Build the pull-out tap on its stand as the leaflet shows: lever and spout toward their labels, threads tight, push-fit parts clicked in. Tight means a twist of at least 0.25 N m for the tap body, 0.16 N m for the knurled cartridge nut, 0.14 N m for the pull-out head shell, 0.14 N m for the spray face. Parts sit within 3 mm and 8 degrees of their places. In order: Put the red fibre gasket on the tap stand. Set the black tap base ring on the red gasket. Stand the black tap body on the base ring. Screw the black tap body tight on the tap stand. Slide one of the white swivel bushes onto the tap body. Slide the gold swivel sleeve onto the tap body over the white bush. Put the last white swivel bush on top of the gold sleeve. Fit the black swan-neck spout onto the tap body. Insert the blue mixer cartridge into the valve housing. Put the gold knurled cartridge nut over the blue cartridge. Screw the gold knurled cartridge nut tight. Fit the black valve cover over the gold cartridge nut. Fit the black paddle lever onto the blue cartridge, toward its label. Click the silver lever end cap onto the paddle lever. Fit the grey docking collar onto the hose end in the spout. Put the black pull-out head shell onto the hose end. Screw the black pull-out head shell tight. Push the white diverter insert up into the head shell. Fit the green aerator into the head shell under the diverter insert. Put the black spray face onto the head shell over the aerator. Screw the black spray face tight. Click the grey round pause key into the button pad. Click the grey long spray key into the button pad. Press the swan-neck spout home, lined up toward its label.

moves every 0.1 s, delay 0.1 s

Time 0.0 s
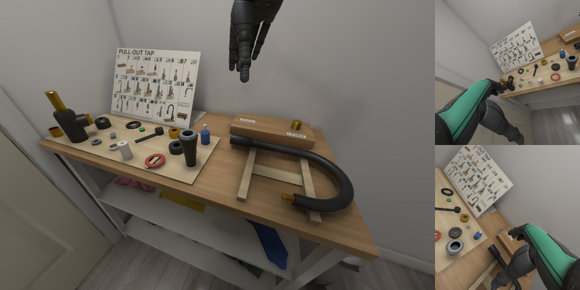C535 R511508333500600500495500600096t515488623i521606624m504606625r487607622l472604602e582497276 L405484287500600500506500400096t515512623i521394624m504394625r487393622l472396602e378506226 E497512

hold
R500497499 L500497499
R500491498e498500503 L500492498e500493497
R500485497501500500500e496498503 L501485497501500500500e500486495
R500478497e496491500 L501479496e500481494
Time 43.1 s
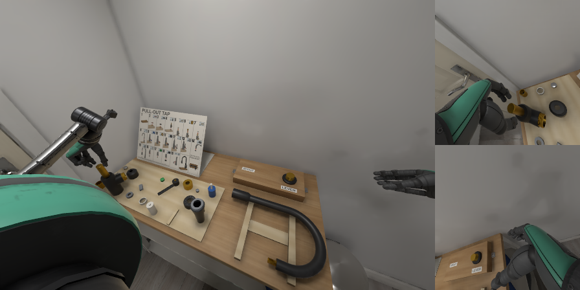C536 R621590324423550539561540568096t515488623i521606624m504606625r487607622l472604602e607573213 L378590355501600501600499491042t515482624i523425626m506424625r490460566l479461560e386562271 E532531

L500515500e499500496
L501513499
L500511499
hold
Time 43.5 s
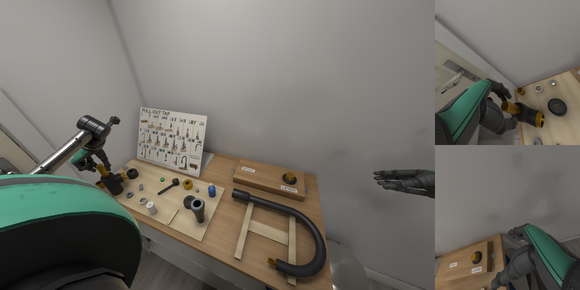C536 R621589324423550539561540568096t515488623i521606624m504606625r487607622l472604602e607573213 L378596355501600501600499491042t515482624i523425626m506424625r490460566l479461560e386562270 E532531

L500502500500499500500
hold
hold
Lt500496500i500504500m500502500
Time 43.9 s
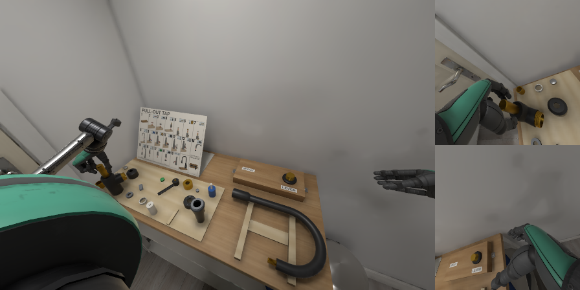C536 R621589324423550539561540568096t515488623i521606624m504606625r487607622l472604602e607573213 L378597355501600501600499492042t515482624i523425626m506424625r490460566l479461560e386562270 E532531

Lt500494500i500506500m500505500
Li500506500
Lt500495500i500506500m500505500
Lt500496500i500506500m500505500
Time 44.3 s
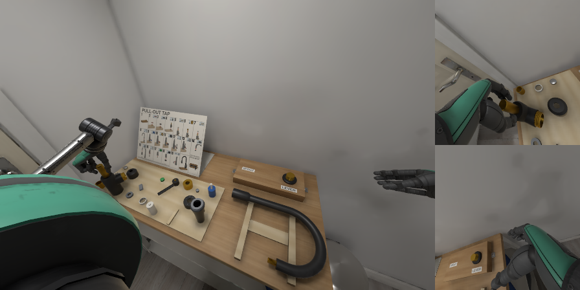C536 R621589324423550539561540568096t515488623i521606624m504606625r487607622l472604602e607573213 L378597355501600501600499492031t515476624i523431626m506429625r490460566l479461560e386562270 E532531

Lt500496500i500506500m500505500
Lt500496500i500506500m500505500
Lt500496500i500502499m500505500
Lt500496500m500505500
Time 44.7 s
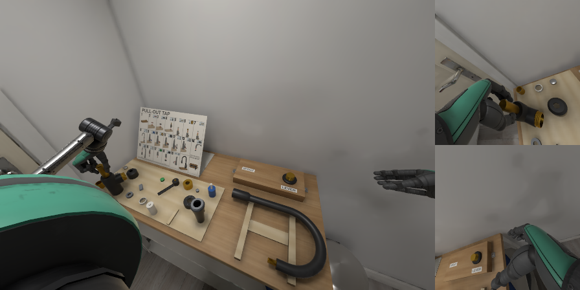C536 R621589324423550539561540568096t515488623i521606624m504606625r487607622l472604602e607573213 L378597355501600501600499492020t515471625i524437626m506435625r490460566l479461560e386562270 E532531

Lt500501500m500505500
Lt501491497i499508498m500504498r500500499l500500499
Lt502482494i499512497m500507496r500500497l501500497
Lt502479493m500507496
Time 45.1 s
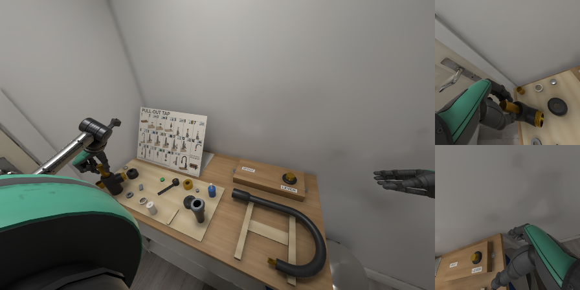C536 R621589324423550539561540568096t515488623i521606624m504606625r487607622l472604602e607573213 L378597355501600501600499492017t515470624i524438625m506438625r490460565l478461559e386562270 E532531

Li498511497r500500497l501499497
Lm499508497r500500497
Lr500500497l500500498
Lr500500497l500500498
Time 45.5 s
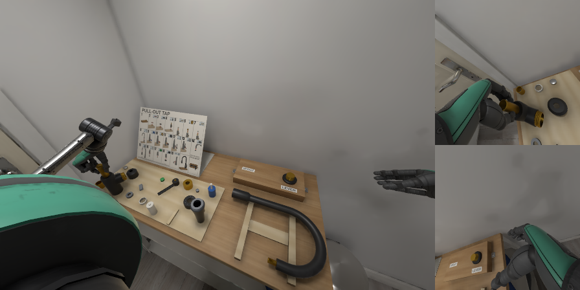C536 R621589324423550539561540568096t515488623i521606624m504606625r487607622l472604602e607573213 L378597355501600501600499492016t515469624i524438626m506438625r490460561l479460555e386562270 E532531

hold
Lr500499497l500499498
hold
L500499500
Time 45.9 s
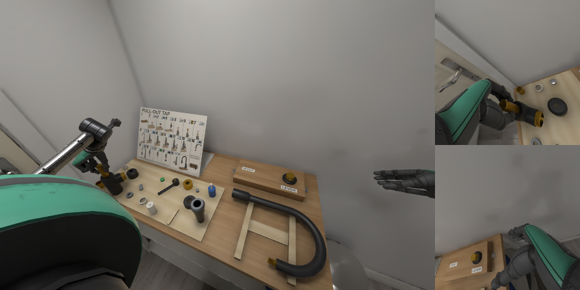C536 R621589324423550539561540568096t515488623i521606624m504606625r487607622l472604602e607573213 L378597355501600501600499492016t515469624i524438626m505438625r490459558l479460553e386562270 E532531

L500498500r499499499l500499499
L500496500
L501493500
L501489500t502478493i498513496m500509496r500499499l500500499
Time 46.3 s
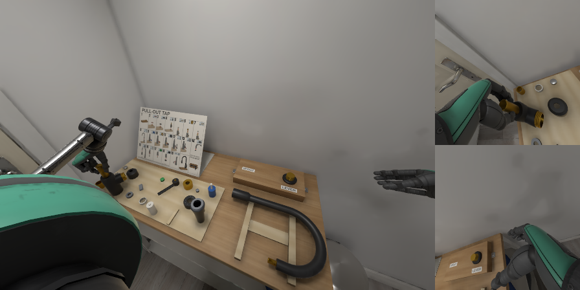C536 R621589324423550539561540568096t515488623i521606624m504606625r487607622l472604602e607573213 L378597355501600501600499492016t515469624i524438626m505438625r490459557l478458552e386562270 E532531

L501484500t502476491i498514495m500510495
L500481500501501500500t503473489i497516494m500512494r500499499
L501476500500505500500
L502475500500511500500t503474490
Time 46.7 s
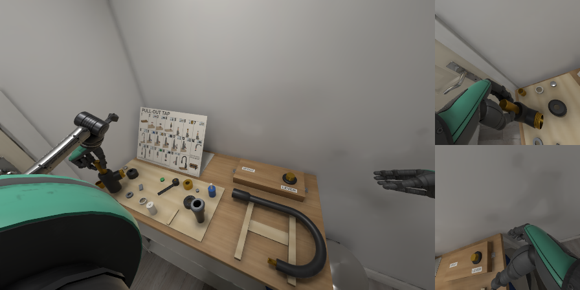C536 R621589324423550539561540568096t515488623i521606624m504606625r487607622l472604602e607573213 L378590355502600501599499489015t515469624i524438626m506438625r490458556l478459551e386562270 E532531

L506477502500517501500r500499500
L510482503500522500500e497497491
L514486505500526500500
L517489505500529500500
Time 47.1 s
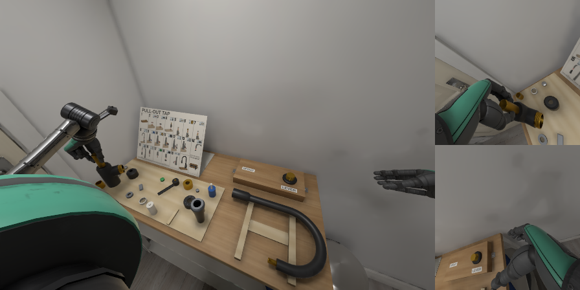C536 R621589324423550539561540568096t515488623i521606624m504606625r487607622l472604602e607573213 L381583356501600501594499465015t515469624i524438626m506438625r490457556l478459551e386561268 E532531

L518492506500530500500
L517494506500529500500
L516496506500526500500e500502492
L515496505500523500500e499499494
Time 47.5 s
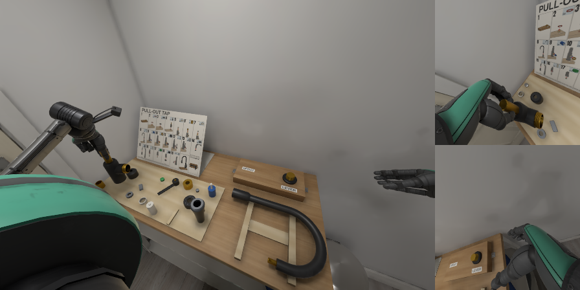C536 R621589324423550539561540568096t515488623i521606624m504606625r487607622l472604602e607573213 L389581360501600500568499427015t515469624i524438626m506438625r490457556l478459551e386562264 E532531

L514496504500520500500
L514496504500517499500
L513496504500513499500
L511497504500510500500
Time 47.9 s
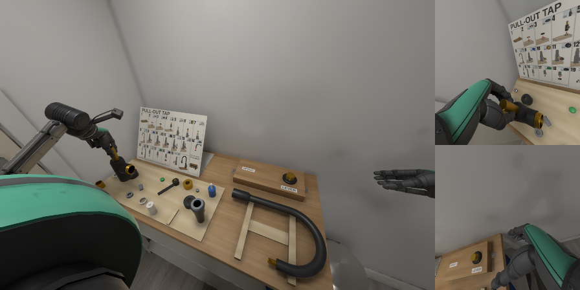C536 R621589324423550539561540568096t515488623i521606624m504606625r487607622l472604602e607573213 L394580361501600499549499413015t515469624i524438626m506438625r490457556l478459551e386562263 E532531

L507497502500506500500
hold
hold
hold
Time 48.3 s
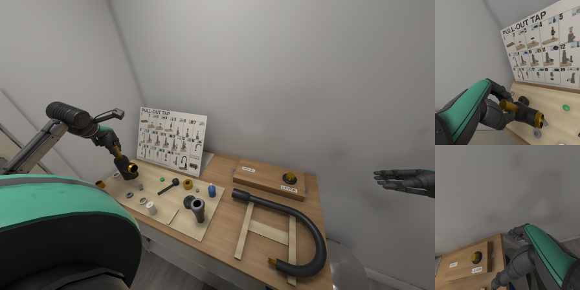C536 R621589324423550539561540568096t515488623i521606624m504606625r487607622l472604602e607573213 L396580362501600499543499410015t515469624i524438626m506438625r490457556l478459551e386562263 E532531

hold
hold
Le505511503
Le510520507
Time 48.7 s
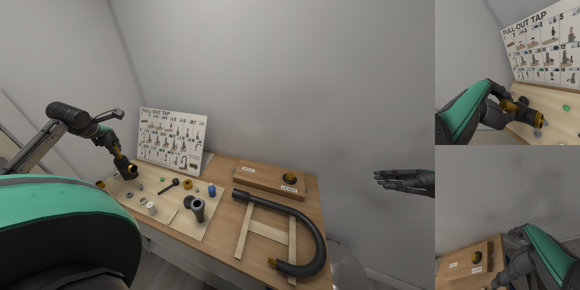C536 R621589324423550539561540568096t515488623i521606624m504606625r487607622l472604602e607573213 L396580362502600499543499410015t515469624i524438626m506438625r490457556l478459551e386564264 E532531

L500498500e514526509
Le516526511
Le518526512
L500497499e519525513
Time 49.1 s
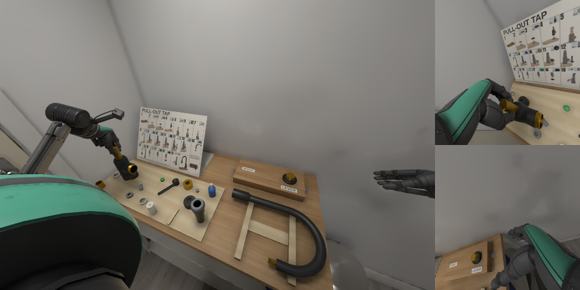C536 R621590324423550539561540568096t515488623i521606624m504606625r487607622l472604602e607573213 L396580362502600499543499410015t515469624i524438626m506438625r490457556l478459551e393575268 E532531

Le520523514
Le522522514
Le523521515
Le525521516
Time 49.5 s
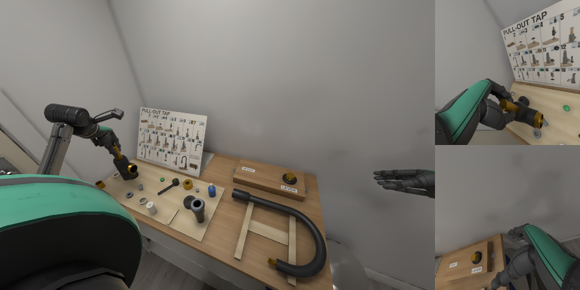C536 R621590324423550539561540568096t515488623i521606624m504606625r487607622l472604602e607573213 L396580362502600499543498410015t515469624i524438626m506438625r490457556l478459551e398581272 E532531

Le526522517
Le527522517
Le527523518
hold
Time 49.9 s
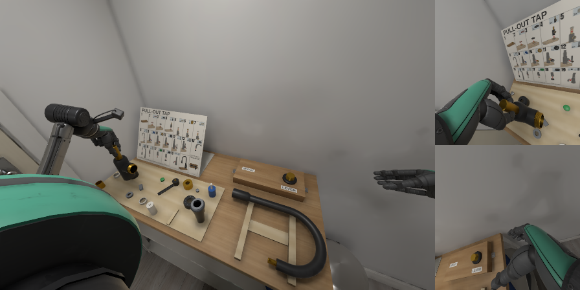C536 R621589324423550539561540568096t515488623i521606624m504606625r487607622l472604602e607573213 L396580362501600499543499410015t515469624i524438626m506438625r490457556l478459551e398580272 E532531

hold
L509494501
L517492501500502499500
L526493503499503499500
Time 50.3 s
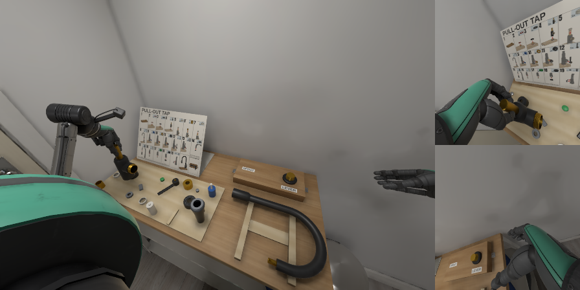C536 R621589324423550539561540568096t515488623i521606624m504606625r487607622l472604602e607573213 L399578363502600499542498409015t515469624i524438626m506438625r490457556l478459551e405586278 E532531

L533498504498504498500
L540500505498505498500
L544502505498506497500
L549502505499507497500
